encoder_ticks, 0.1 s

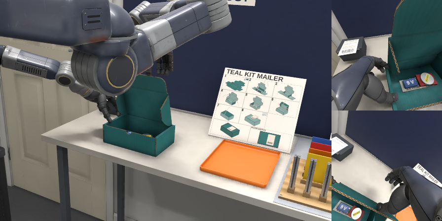R joints 19 110 -100 80 77 -66 68, 598 -46 1052, 1 0 -100, 100 -1 1, 64, tips 15 8 125, 21 87 126, 4 87 125, -12 88 122, -28 90 109. L joints 48 77 -109 97 42 -34 92, 543 89 880, 4 -53 -85, -99 -11 2, 69, tips 17 -5 125, 24 -91 126, 6 -88 125, -10 -40 65, -21 -39 59. Torso joints 572. Base. Camera -469 -616 1344, 85 41 -33, 45 -89 5
2269,3297,909,2962,2919,1293,2823,64,15,8,125,21,87,126,4,87,125,-12,88,122,-28,90,109,2596,2923,810,3153,2523,1662,3091,69,17,-5,125,24,-91,126,6,-88,125,-10,-40,65,-21,-39,59,572,0,0,2048

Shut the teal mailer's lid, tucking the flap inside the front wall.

2297,3274,935,3045,2873,1262,2880,78,15,-3,124,21,93,126,4,92,125,-12,94,122,-28,95,107,2590,2923,802,3144,2534,1663,3085,45,16,-21,124,23,-81,126,6,-83,124,-10,-40,62,-20,-39,56,573,0,0,2048
